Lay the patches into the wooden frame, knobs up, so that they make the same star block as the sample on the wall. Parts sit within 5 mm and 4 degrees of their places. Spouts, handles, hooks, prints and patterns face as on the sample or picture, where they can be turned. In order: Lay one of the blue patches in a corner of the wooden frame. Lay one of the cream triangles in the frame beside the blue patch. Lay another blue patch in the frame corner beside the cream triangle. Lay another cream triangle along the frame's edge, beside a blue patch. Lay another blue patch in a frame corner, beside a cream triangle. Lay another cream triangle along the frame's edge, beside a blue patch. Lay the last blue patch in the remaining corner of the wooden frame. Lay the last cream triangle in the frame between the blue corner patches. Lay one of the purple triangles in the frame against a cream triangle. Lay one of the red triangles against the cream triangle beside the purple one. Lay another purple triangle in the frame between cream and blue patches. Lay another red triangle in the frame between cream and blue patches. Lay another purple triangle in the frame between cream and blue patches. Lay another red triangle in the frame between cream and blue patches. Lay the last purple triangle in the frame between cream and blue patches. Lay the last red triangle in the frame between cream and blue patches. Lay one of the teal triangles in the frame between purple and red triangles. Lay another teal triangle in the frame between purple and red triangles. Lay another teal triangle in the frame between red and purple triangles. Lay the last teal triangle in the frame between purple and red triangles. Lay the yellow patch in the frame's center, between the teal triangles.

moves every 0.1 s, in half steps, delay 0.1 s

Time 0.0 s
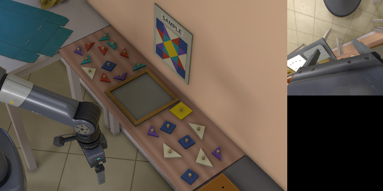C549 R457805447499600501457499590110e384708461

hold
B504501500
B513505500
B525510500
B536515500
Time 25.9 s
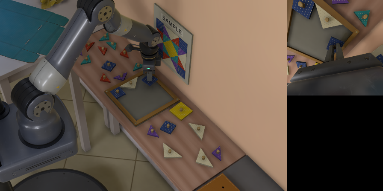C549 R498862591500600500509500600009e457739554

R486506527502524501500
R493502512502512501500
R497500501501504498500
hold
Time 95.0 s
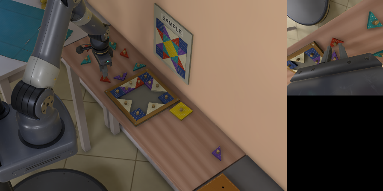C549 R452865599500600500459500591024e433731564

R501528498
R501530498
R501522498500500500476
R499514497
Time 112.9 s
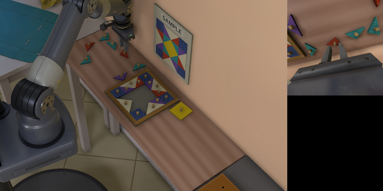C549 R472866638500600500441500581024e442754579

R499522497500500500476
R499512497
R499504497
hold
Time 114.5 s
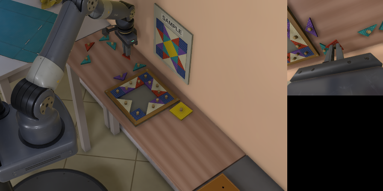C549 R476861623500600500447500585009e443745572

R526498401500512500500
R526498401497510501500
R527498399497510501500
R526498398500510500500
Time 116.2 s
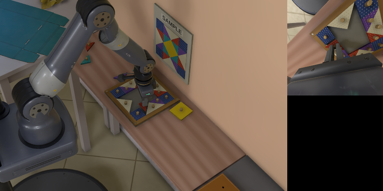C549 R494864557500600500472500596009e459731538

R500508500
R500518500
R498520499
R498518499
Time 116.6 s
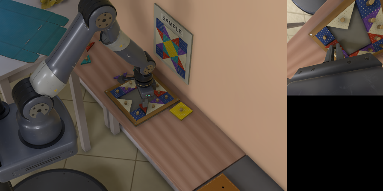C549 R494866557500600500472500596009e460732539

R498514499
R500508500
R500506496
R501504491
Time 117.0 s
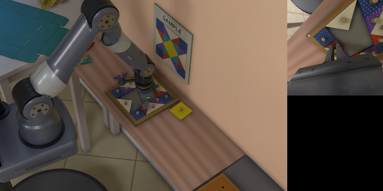C549 R494869557500600500472500596009e462734540

R501502491
hold
hold
R499500497500500500510
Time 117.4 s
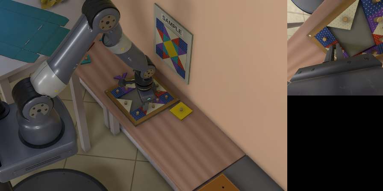C549 R494870556500600500472500596009e463735539

hold
hold
hold
R498496499
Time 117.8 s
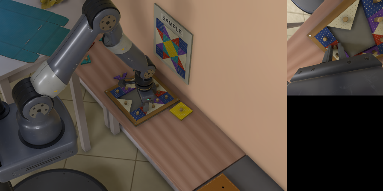C549 R494870556500600500472500596019e463735539

R498484499
R497470501
R490466515
R481470535500500500505
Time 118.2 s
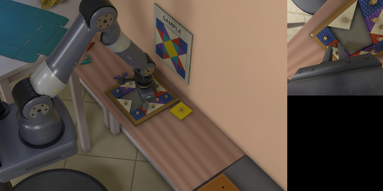C549 R494866557500600500472500596019e461732538

R468480555500498500500
R459486573
R451492587500498500500
R448498590
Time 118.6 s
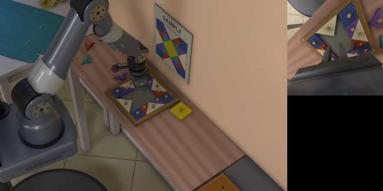C549 R486862570500600500471500596024e454730544

R447502592502498501500
R447504592502496501500
R453506584
R458510571
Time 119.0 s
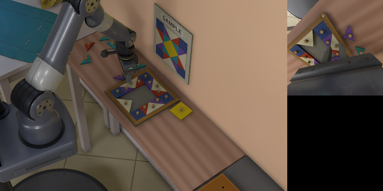C549 R475863591500600499469501595024e447732556

R470510552503498499500
R482506533
R490502515
hold
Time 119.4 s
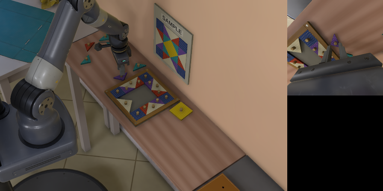C549 R470865602500600500468500595024e443735563

hold
hold
hold
R500514496
R500528496
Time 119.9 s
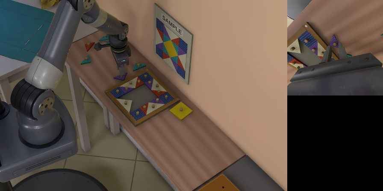C549 R469866601500600500468500595024e443736564

R499530497
R500522500500500500476
R501514498
R499506497
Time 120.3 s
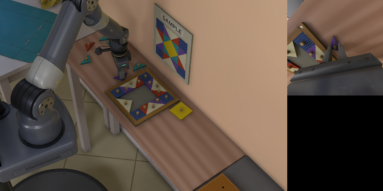C549 R469871601500600500468500595016e445739566

hold
hold
hold
hold
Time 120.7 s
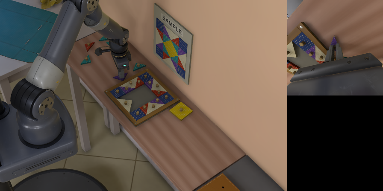C549 R469871601500600500468500595009e445740566

hold
hold
R499480497
R500462496500498500500
R503456488500490500500
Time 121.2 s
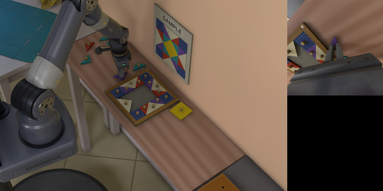C549 R470869601500600500468500595009e444739565

R508464476500482500500
R513472461500474500500
R515482450500466500500
R517490442500464500500
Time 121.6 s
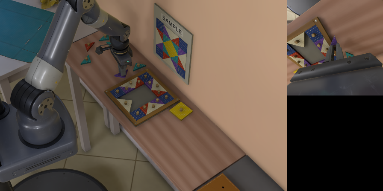C549 R472862595500600500453500588009e443733560

R519494439498464499500
R520496437498464499500
R520500437500464500500
R520500437500466500500
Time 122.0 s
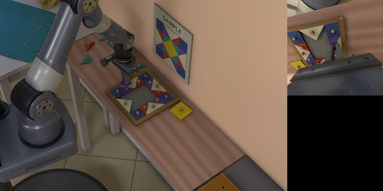C549 R476861582500600500431500572009e446729553

R520500437498464499500
R518504436498464499500
R519506439500464500500
R517506442500464500500
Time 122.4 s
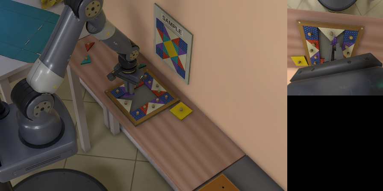C549 R480862567500600501412499548009e451727544

R515506450498466499500
R511508464498470499500
R508506476500476500500
R503504488
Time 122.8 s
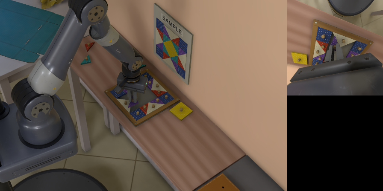C549 R483864560500600500404500528009e454728541

R500500496500496500500
hold
hold
R500510500501492498500
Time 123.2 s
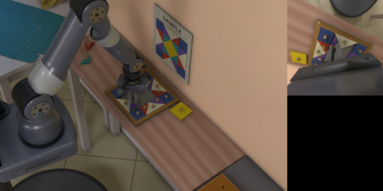C549 R483864559500600500403500525009e454728540

R500522500504484498500
R498522499503488499500
R499516497
R499512497
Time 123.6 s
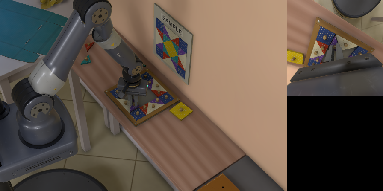C549 R483868559500600502401500517009e457730541

R499510497
R498506496
R496504495
R496502495
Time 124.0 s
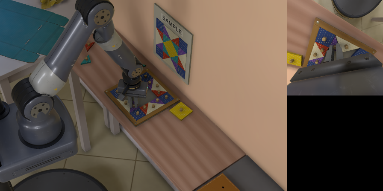C549 R483870558500600502401500517009e458732542

hold
hold
hold
R498500499
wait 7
R498498499500500500510
hold
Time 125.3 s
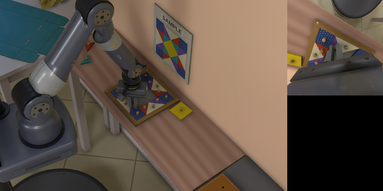C549 R483870558500600502401500517009e458732542

hold
R501500498
R501496498
R499484497
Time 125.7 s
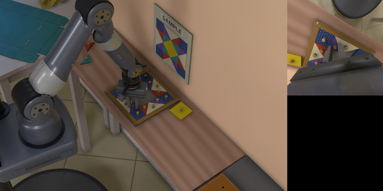C549 R483870558500600501401500517019e458732542

R497472501
R490470515
R479472534500500500505
R466480554
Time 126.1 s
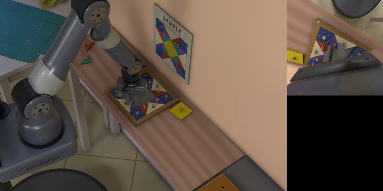C549 R481864561500600501402500517019e453727542

R459488569500498500500
R455492580
R451496587
R447498589
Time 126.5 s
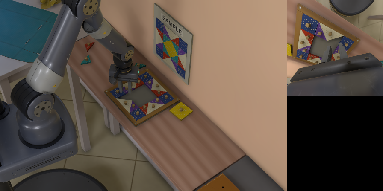C549 R472862577501600501401500516024e445728551

R448498588
R449498586
R448498588502498501500
R448498588
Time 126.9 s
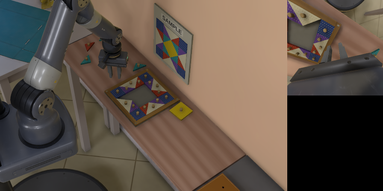C549 R463862594501600501401501517024e439730559

R450500589
R451498587
R449498586
R449500586
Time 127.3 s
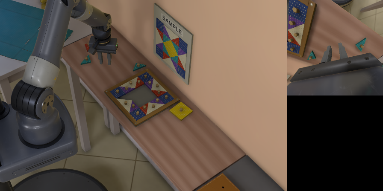C549 R450862616501600501401500516024e429736570

R451500587
R451502587499498502500
R450504584
R454508577
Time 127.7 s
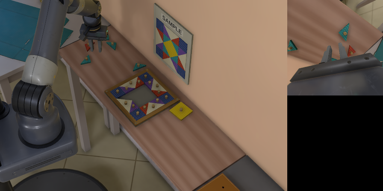C549 R441862633500600500401500515024e425742578

R463508564
R471508546
R483506527
R493502512
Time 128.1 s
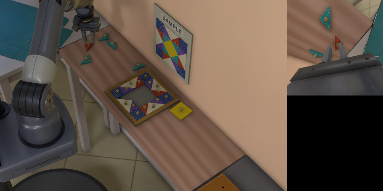C549 R432865649500600500401500515024e419752586

hold
hold
R501502498
R501514498
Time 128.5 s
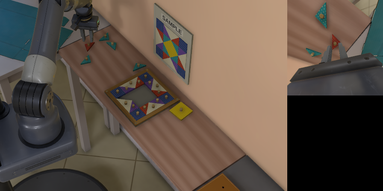C549 R432865650500600500401500515024e419752586

R499526497
R499528497
R500522500500500500476
R501514498
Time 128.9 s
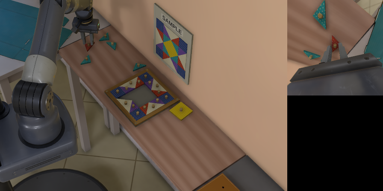C549 R432870650500600500401500515024e420756588

R499506497
hold
hold
hold
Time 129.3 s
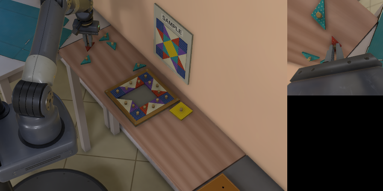C549 R432872650500600500401500515009e420756588

hold
R499480497
R500460496
R508456484501508498500
R518464467500518500500
R528472447500528500500
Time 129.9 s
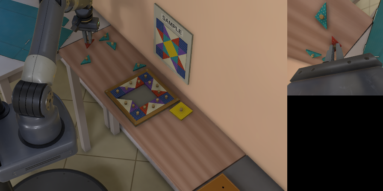C549 R433865647500600500402500519009e420749584

R538482432500534500500
R542490420500536500500
R546494415500536500500
R547496414500536500500
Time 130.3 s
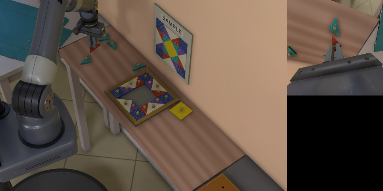C549 R441861632500600500410500543009e425740576

R548498412500536500500
R548500415500534500500
R548500415499534502500
R548500412499536502500
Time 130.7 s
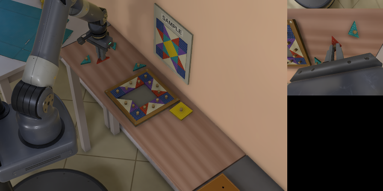C549 R450861616500600500423500563009e430735569

R547500414500536500500
R548500412498536499500
R547500414498536499500
R547502414500534500500
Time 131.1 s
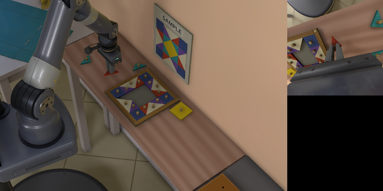C549 R462861594499600500446500584009e439729558

R547504414500534500500
R542506420500536500500
R535508432498534499500
R526508450498530499500
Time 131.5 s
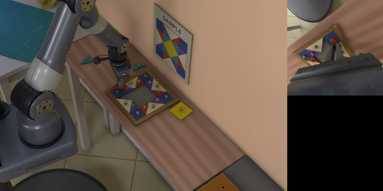C549 R470862579499600501467499595009e445728551

R518506467500522500500
R508502484500512500500
R501500494
hold
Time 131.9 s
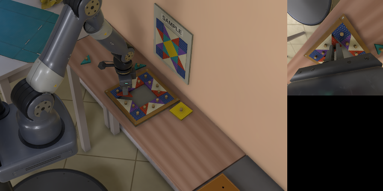C549 R474864571499600500484500599009e449728548

hold
hold
R501510498
R499520497
R498522499
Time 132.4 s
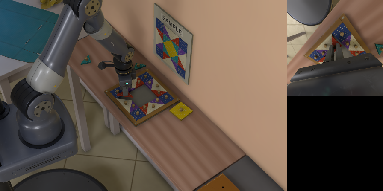C549 R474865571499600500484500599009e449729548

R498516499498500499500
R501512498
R501508498
R497506498
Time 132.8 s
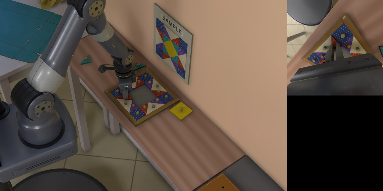C549 R475869571500600499484501599009e452732551

R490504496
R493502496
hold
hold
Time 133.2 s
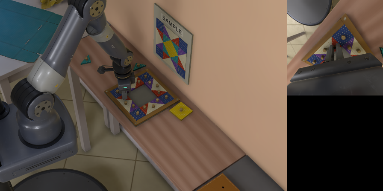C549 R474870571500600499484501599009e452732551

R499500497500500500510
hold
hold
hold
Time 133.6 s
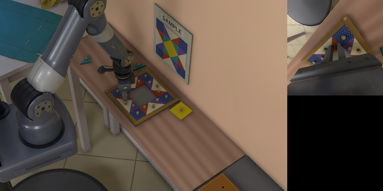C549 R474870571500600499484501599019e452732551

R498490499
R498476499
R503468507
R507468523500498500500
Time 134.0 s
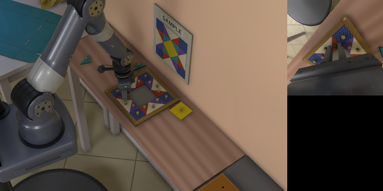C549 R473867571500600499484501599019e450730549

R512474545500498500505
R520482567502498501500
R525490581502496501500
R527496590501496498500
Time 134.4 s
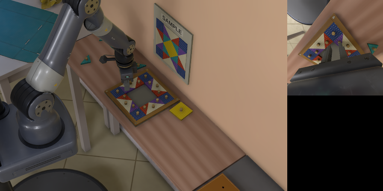C549 R476862580500600500483500599024e448730551

R526500594501496498500
R526502594
R527504590502498501500
R524508579502496501500
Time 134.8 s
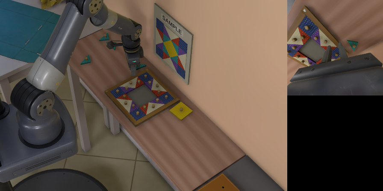C549 R483863601500600499480500598024e449738561

R519508564
R513508543501498498500
R507504523
hold
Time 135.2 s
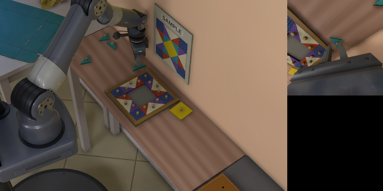C549 R487865616500600500478500598024e451746568

R498498499
hold
hold
R499514497
